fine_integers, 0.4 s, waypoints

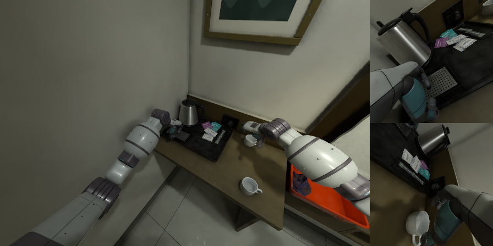R 757 -416 867, 28 -42 -86, 84 55 1, 86, tips 22 5 153, 30 111 155, 6 112 154. L 806 93 790, -9 3 -100, -85 51 10, 20, tips 25 -30 133, 26 -86 135, 9 -55 89. Base. Head 2 42. Camera 189 3 1470, 74 3 -67, 4 -100 0
75699,-41607,86651,12635,23292,-3328,8614,2172,495,15298,2974,11128,15452,595,11169,15421,80611,9266,79034,15182,-26720,-1128,1983,2453,-3019,13345,2554,-8632,13537,859,-5451,8917,0,0,0,360,7324

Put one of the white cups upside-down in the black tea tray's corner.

75687,-41941,82752,12790,23237,-3366,8625,2176,456,15296,2989,11136,15455,592,11147,15419,80637,9268,83559,15203,-26636,-1013,2154,2453,-3002,13359,2546,-8656,13546,858,-5454,9118,-3,0,1,364,7324
